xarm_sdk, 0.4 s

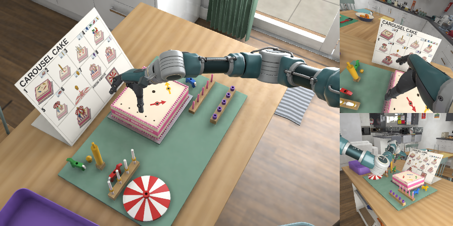R 613 -475 205, 31 19 -93, 67 -73 8, 96, tips 15 -12 123, 24 105 124, 6 106 125, -10 40 66, -21 39 60. Base. Camera 595 235 1143, -10 -56 -82, -99 17 0
arm.set_servo_cartesian([613.0, -475.0, 205.3, 175.2, -20.9, 44.3])
arm.set_gripper_position(850)
arm.move_thumb(15.0, -12.3, 123.0)
arm.move_index(23.7, 105.4, 124.3)
arm.move_middle(6.1, 106.3, 125.3)
arm.move_ring(-10.1, 39.7, 66.3)
arm.move_little(-20.9, 38.6, 60.1)
base.move(0.0, 0.0, 0.0)

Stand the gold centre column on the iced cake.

arm.set_servo_cartesian([671.3, -434.8, 190.8, 177.7, -12.5, 48.4])
arm.move_thumb(14.9, -12.0, 123.1)
arm.move_index(23.8, 105.4, 124.3)
arm.move_middle(5.4, 106.3, 125.3)
arm.move_ring(-10.2, 39.9, 65.8)
arm.move_little(-21.2, 38.4, 60.2)
base.move(-0.1, 0.1, 0.0)
